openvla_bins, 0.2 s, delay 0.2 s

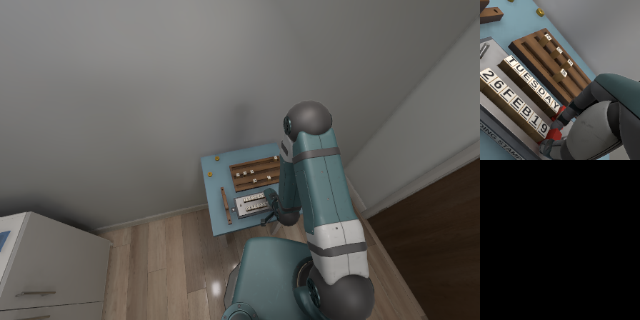R 134 198 895, 6 49 87, -25 -84 49, 6, tips 16 31 124, 16 60 126, 7 44 67. Base. Head 14 56. Camera 899, 0 -56 -83

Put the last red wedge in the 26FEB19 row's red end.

128 128 128 128 128 128 16 128 125 129 128 131 129 128 128 128 128 128 128 128 128
